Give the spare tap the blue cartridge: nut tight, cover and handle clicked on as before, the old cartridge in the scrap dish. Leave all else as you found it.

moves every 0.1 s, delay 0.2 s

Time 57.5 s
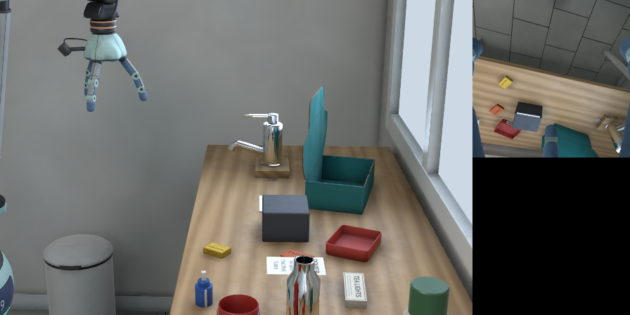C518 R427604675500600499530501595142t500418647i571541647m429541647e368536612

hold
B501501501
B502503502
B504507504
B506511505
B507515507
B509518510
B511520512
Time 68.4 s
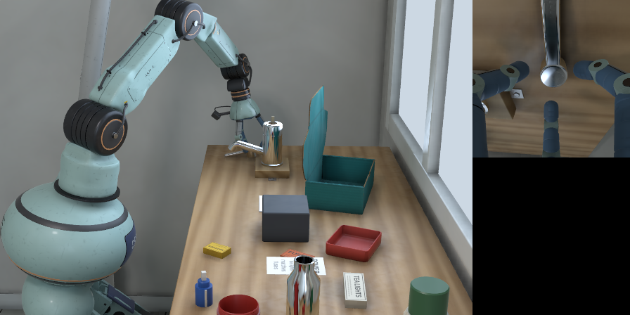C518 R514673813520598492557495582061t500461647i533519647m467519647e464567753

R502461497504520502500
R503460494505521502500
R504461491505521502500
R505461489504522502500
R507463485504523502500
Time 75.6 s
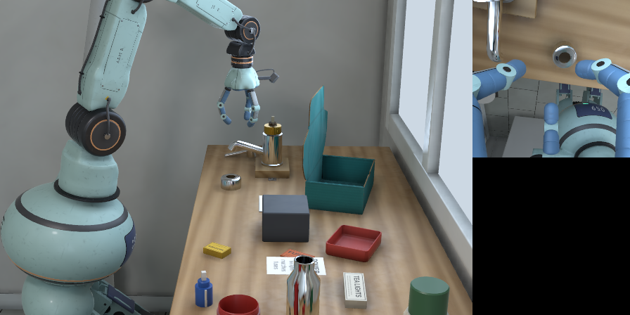C518 R509636759500600500458500409061t500461646i533519647m467519646e445540711

R535499537500510500500m499500500
R532510534500510500500
R528521529501509500500
R518529518501507499500
R508532507500505499500
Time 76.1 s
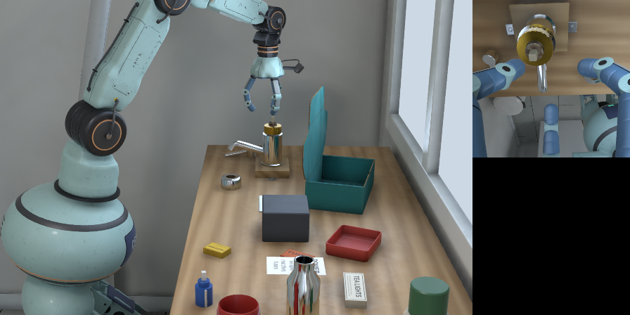C518 R526638777499600499441499419063t500461647i534520647m466520647e462551726

R502526502500503499500
R501518500
R500511500
R499506500t500505500i495498500m504498500
R500504500t500512500i489494500m511494500
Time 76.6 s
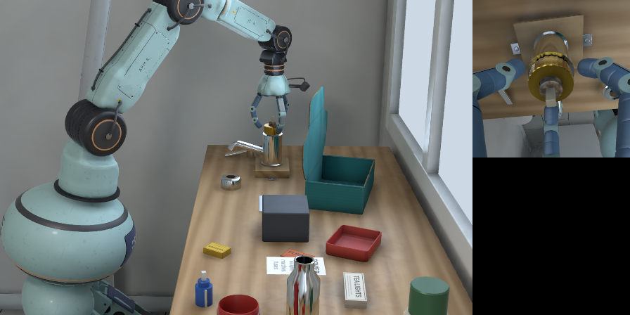C518 R528650779500600499437499422063t500461647i534520647m466520647e466555729

R500502500t500508500i493496500m508496500
Rt500510497i487492495m513492496
Rt500524489i471483483m530482483
Rt500537479i458476467m543475467
Rt500536479i458476468m542475467
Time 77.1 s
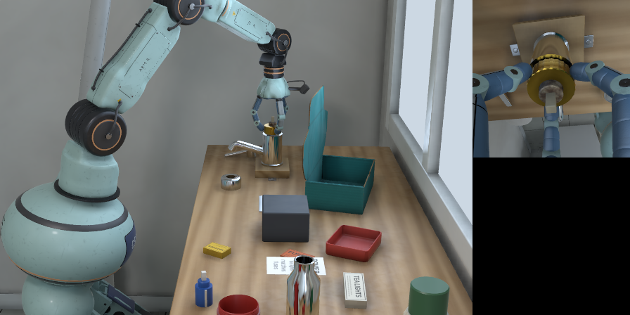C518 R528651779500600500437499422045t500470646i526515646m473516646e467555729

Rt500536479i459476468m542475467
Rm542474466
R499499500500490500500t500536479i458475467m543474466
R499499500500468500500
R499499500500451500500
R499499499500445500500
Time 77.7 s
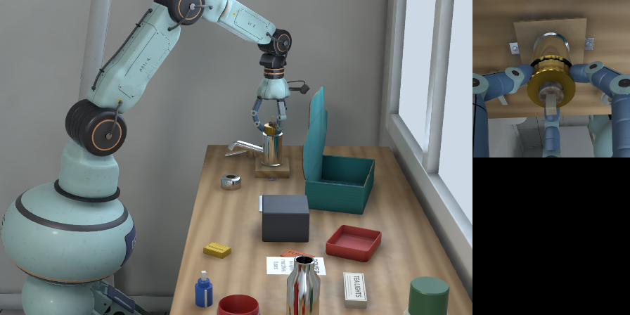C518 R528651779500600500455500411043t500471645i525515645m474516646e467555729

R499499499500445500500
R500499499500445499500
R500499499500444499500
R500499499499445499500
R500499499499445500500i458476467m542473466
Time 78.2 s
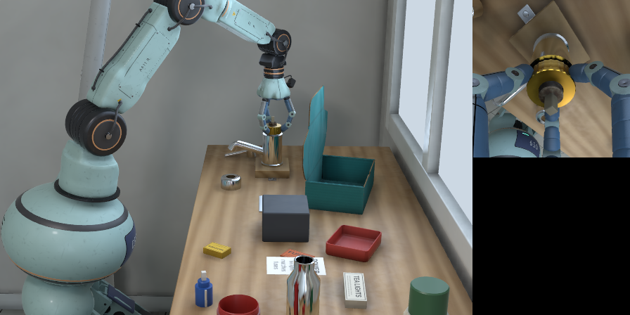C518 R528651780500600500555500416043t500471645i525514645m474516646e466555729

R500499499500445500500
R500499499500444499500
R500499498500445499500
R501499498500445500500
R501499499500445500500
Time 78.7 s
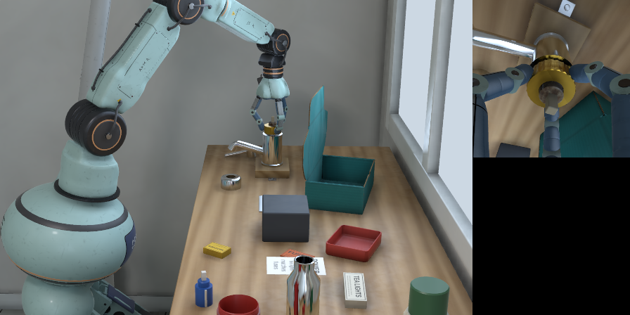C518 R528651780500600500600500505043t500471645i525515645m474516646e466554729

R501499499500444499500
R501499499500445499500
R501499499500445499500
R501499499500444499500
R501499499500445499500
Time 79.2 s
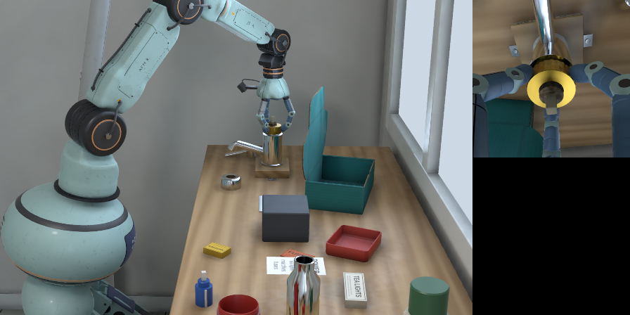C518 R528651779500600500537500593043t500471645i525515645m474516646e466554729

R502499500500445499500
R501499500500445499500
R501499500500445500500m542472465
R501499500500445500500
R501499500500445499500
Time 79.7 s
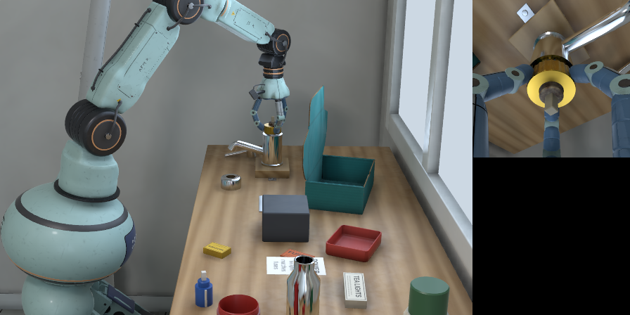C518 R528651779500600500447499585043t500471645i525515645m474516646e466555729

R501499501500445499500
R500499501500446500500
R500499501500445500500
R500499500500445499500
R500499500500453499500t500521491i474484486m527482485
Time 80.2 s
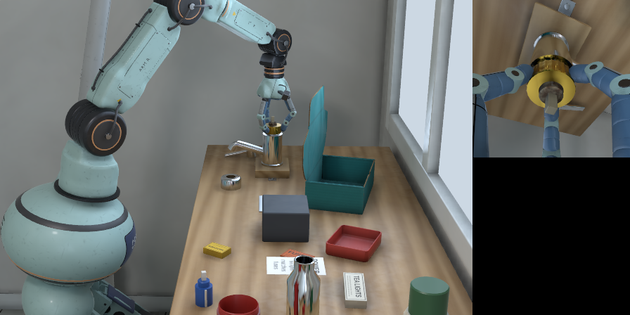C518 R528651779499600500400499497043t500471645i524515645m474516646e467555729

R500499500500470500500t500502499i497498499m503498499
R500499500500486500500t500498500i501501500m499501500
R500499500500495500500t500497500i503502500m497502500
Rt500495500i506503500m496503500
Rt500493500i507503500m495503500
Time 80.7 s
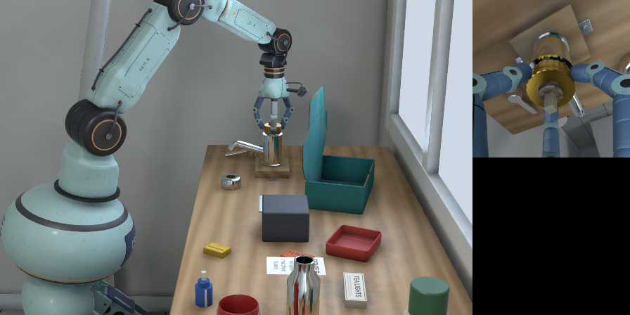C518 R528651779499600500413499450049t500468646i527517646m471517646e467555729

Rt500495501i505502501m497502501
R500500500500511500500
R500500500500532500500
R500500500500548500500
R500500500501554500500
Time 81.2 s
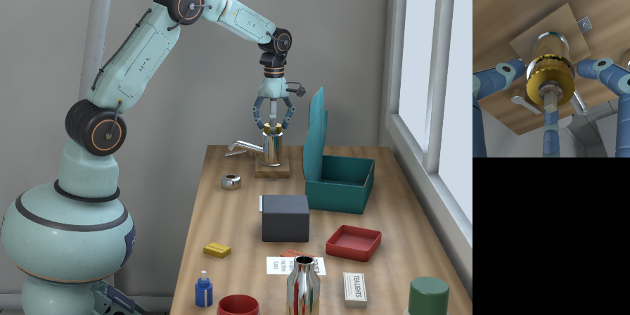C518 R528651779499600500405499470061t500461646i533519647m467519647e467555729

R500500500501555500500
R500500500500555501500
R500500500500555501500
R500500500500554501500
R499500500500554500500
